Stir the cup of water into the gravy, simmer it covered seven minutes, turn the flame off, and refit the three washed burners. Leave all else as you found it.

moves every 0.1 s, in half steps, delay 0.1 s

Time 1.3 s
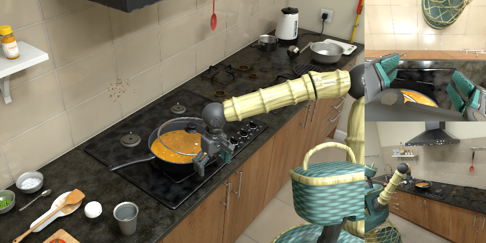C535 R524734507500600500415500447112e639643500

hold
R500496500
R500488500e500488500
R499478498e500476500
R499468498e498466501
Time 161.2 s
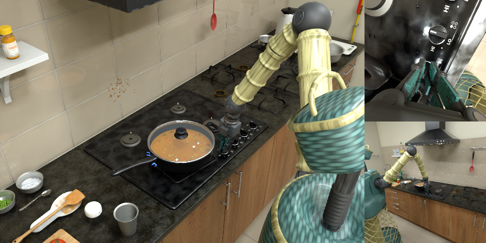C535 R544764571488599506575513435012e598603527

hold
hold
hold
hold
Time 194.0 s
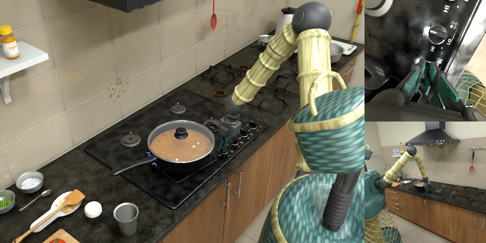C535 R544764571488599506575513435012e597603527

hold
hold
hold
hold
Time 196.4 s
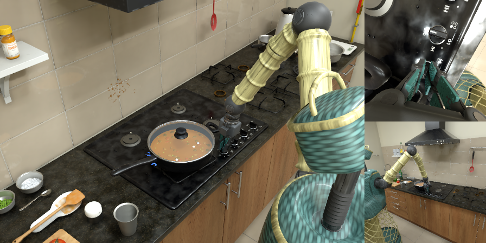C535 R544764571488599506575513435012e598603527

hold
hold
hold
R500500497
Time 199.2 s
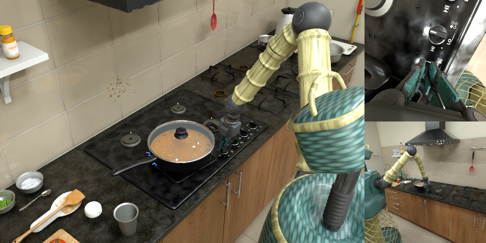C535 R544764571488599506575513435012e597603527

hold
hold
hold
hold
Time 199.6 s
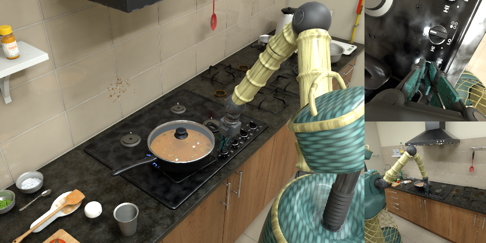C535 R544764571488599506575513435012e597603527

hold
hold
hold
hold
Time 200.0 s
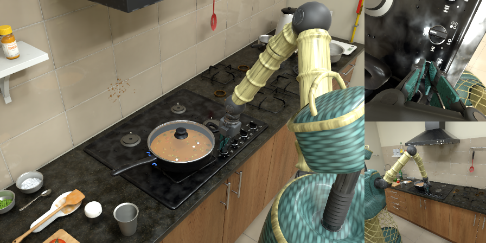C535 R544764571488599506575513435012e597603527

hold
hold
hold
hold
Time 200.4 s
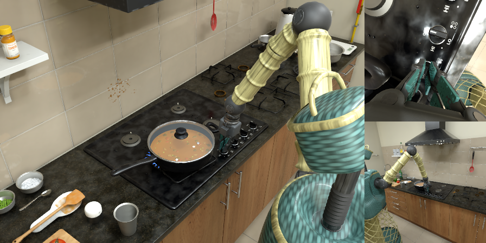C535 R544764571488599506575513435012e597603527

hold
hold
hold
hold
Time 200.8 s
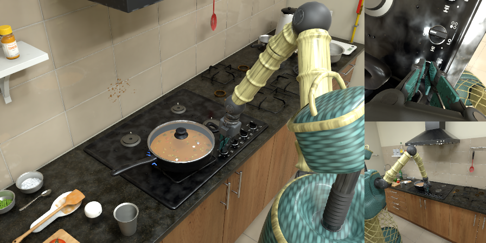C535 R544764571488599506575513435012e597603527

hold
hold
hold
hold
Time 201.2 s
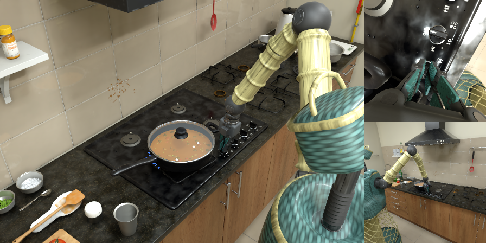C535 R544764571488599506575513435012e597603527

hold
hold
hold
hold
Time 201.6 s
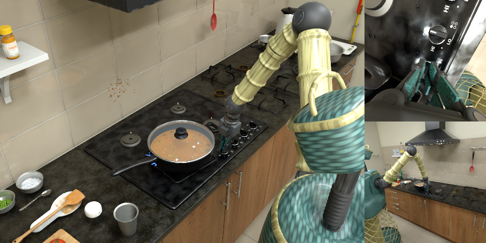C535 R544764571488599506575513435012e597603527

hold
hold
hold
hold
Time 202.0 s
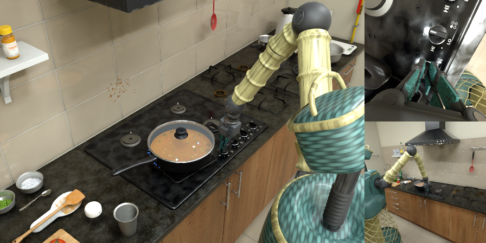C535 R544764571488599506575513435012e597603527

hold
hold
hold
hold
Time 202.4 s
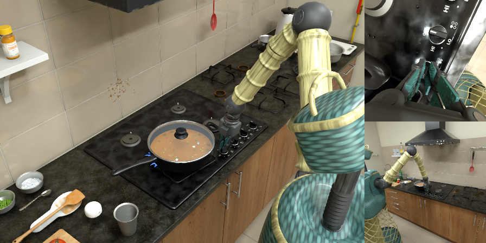C535 R544764571488599506575513435012e597603527

hold
hold
hold
hold
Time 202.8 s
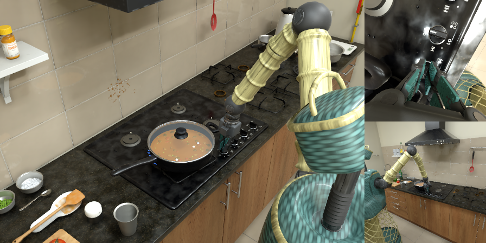C535 R544764571488599506575513435012e597603527

hold
hold
hold
hold
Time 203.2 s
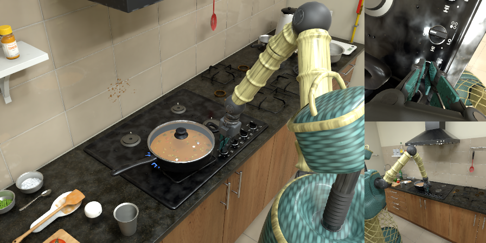C535 R544764571488599506575513435012e597603527

hold
hold
hold
hold
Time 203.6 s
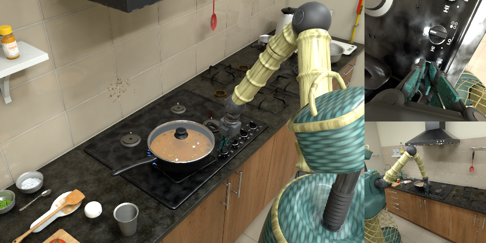C535 R544764571488599506575513435012e597603527

hold
hold
hold
hold
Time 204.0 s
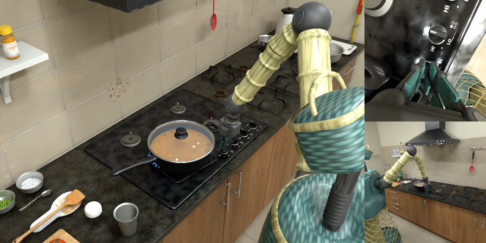C535 R544764571488599506575513435012e597603527

hold
hold
hold
hold
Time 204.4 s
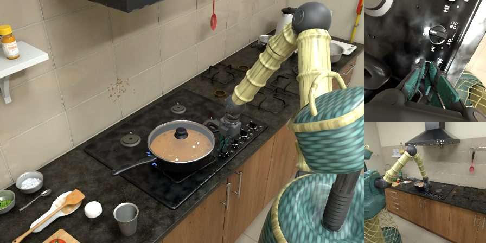C535 R544764571488599506575513435012e597603527

hold
hold
hold
hold
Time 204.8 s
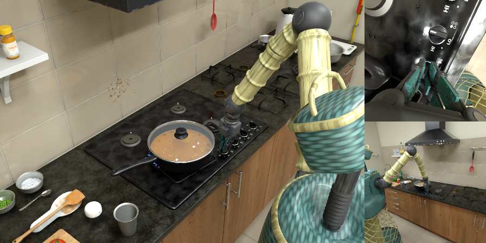C535 R544764571488599506575513435012e597603527

hold
hold
hold
hold
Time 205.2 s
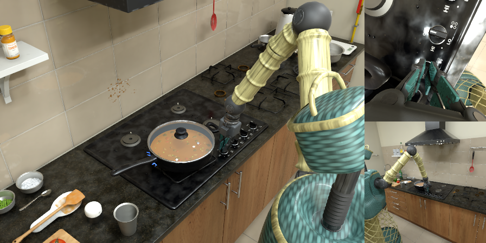C535 R544764571488599506575513435012e597603527

hold
hold
hold
hold
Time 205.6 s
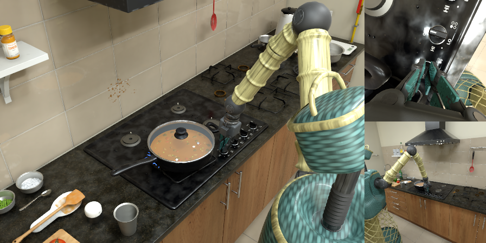C535 R544764571488599506575513435012e597603527

hold
hold
hold
hold
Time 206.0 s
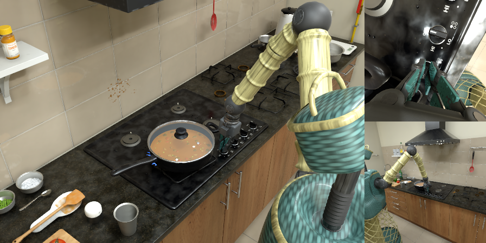C535 R544764571488599506575513435012e597603527

hold
hold
hold
hold
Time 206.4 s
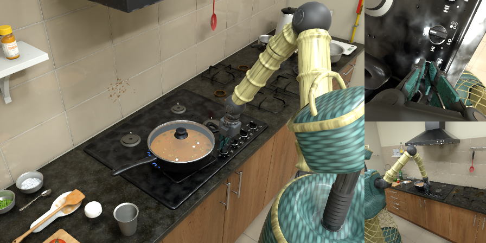C535 R544764571488599506575513435012e597603527

hold
hold
hold
hold
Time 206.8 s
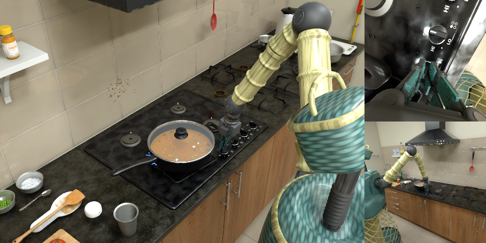C535 R544764571488599506575513435012e597603527

hold
hold
hold
hold
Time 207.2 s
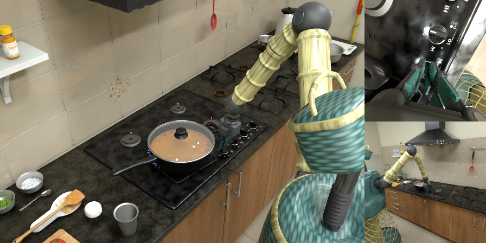C535 R544764571488599506575513435012e597603527

hold
hold
hold
hold
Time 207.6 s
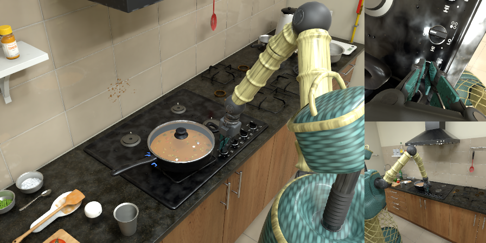C535 R544764571488599506575513435012e597603527

hold
hold
hold
hold
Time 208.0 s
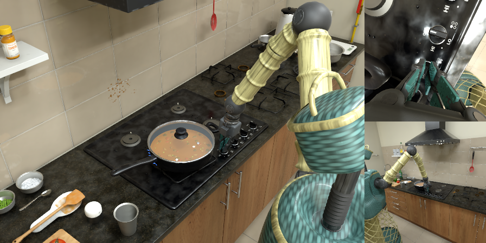C535 R544764571488599506575513435012e597603527

hold
hold
hold
hold
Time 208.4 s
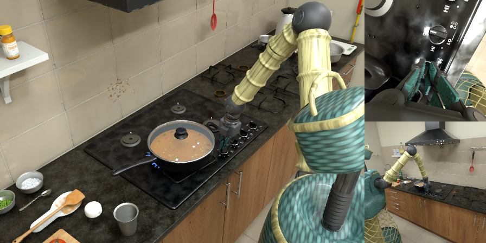C535 R544764571488599506575513435012e597603527

hold
hold
hold
hold
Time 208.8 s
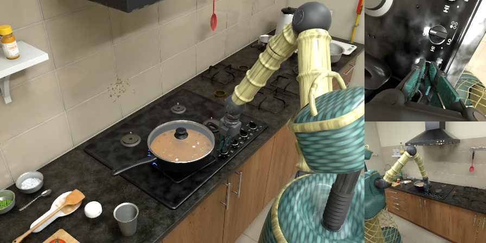C535 R544764571488599506575513435012e597603527

hold
hold
hold
hold
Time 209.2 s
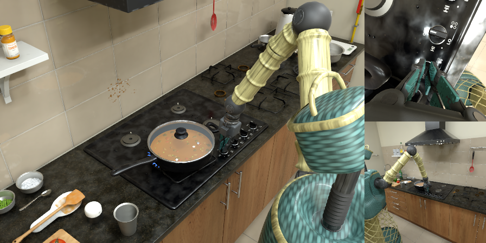C535 R544764571488599506575513435012e597603527

hold
hold
hold
hold
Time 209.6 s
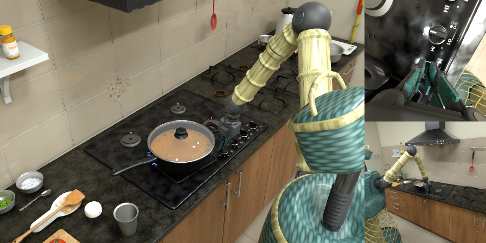C535 R544764571488599506575513435012e597603527

hold
hold
hold
hold
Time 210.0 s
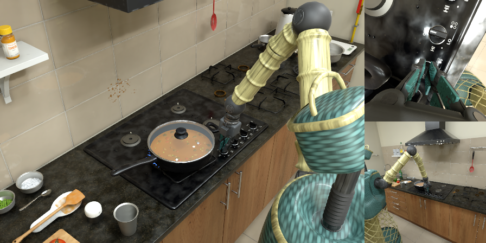C535 R544764571488599506575513435012e597603527

hold
hold
hold
hold
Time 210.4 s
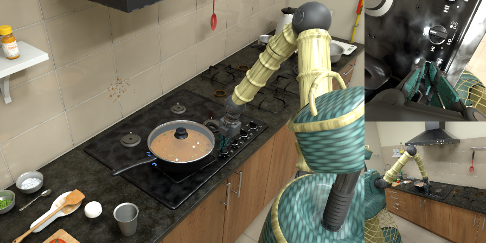C535 R544764571488599506575513435012e597603527

hold
hold
hold
hold
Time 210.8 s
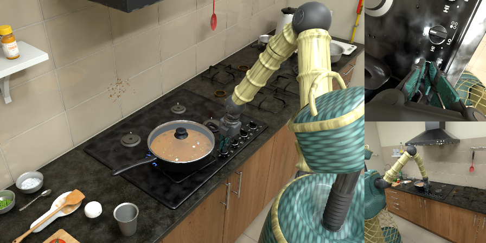C535 R544764571488599506575513435012e597603527

hold
hold
hold
hold
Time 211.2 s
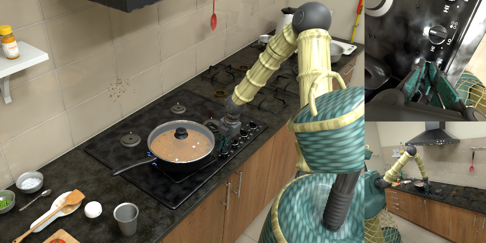C535 R544764571488599506575513435012e597603527

hold
hold
hold
hold
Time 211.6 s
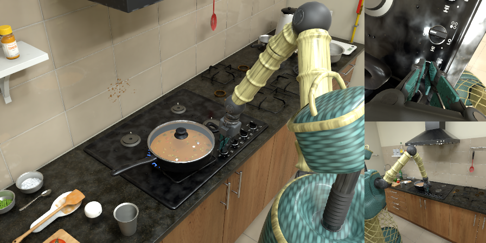C535 R544764571488599506575513435012e597603527

hold
hold
hold
hold
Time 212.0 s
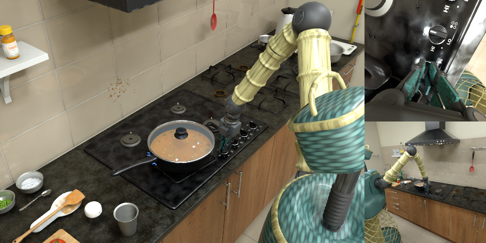C535 R544764571488599506575513435012e597603527

hold
hold
hold
hold
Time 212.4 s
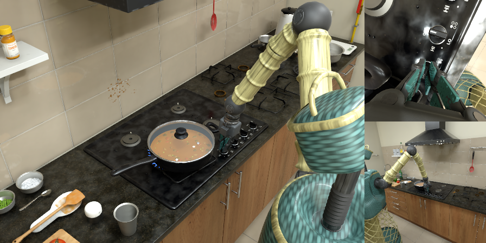C535 R544764571488599506575513435012e597603527

hold
hold
hold
hold
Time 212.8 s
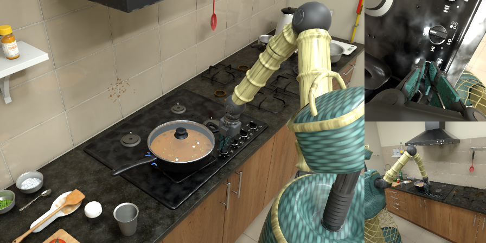C535 R544764571488599506575513435012e597603527

hold
hold
hold
hold
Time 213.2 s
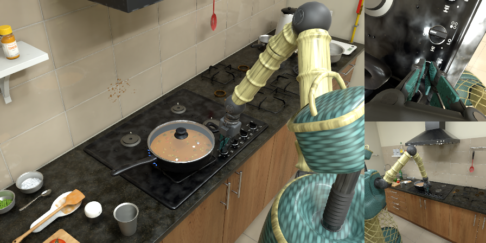C535 R544764571488599506575513435012e597603527

hold
hold
hold
hold
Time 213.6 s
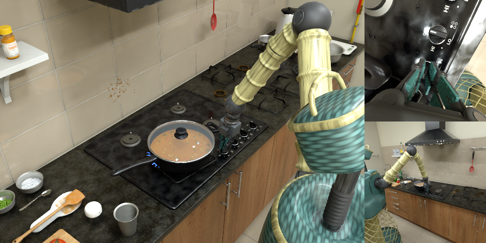C535 R544764571488599506575513435012e597603527

hold
hold
hold
hold
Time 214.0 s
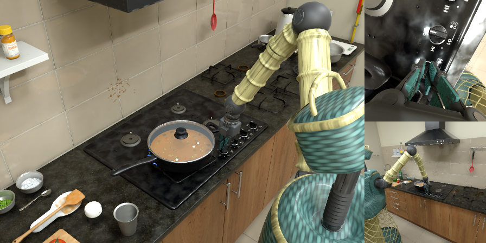C535 R544764571488599506575513435012e597603527

hold
hold
hold
hold
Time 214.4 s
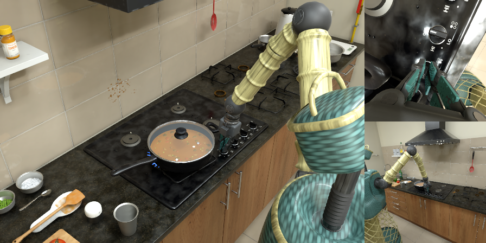C535 R544764571488599506575513435012e597603527

hold
hold
hold
hold
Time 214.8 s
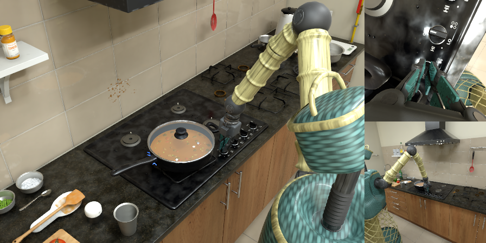C535 R544764571488599506575513435012e597603527

hold
hold
hold
hold
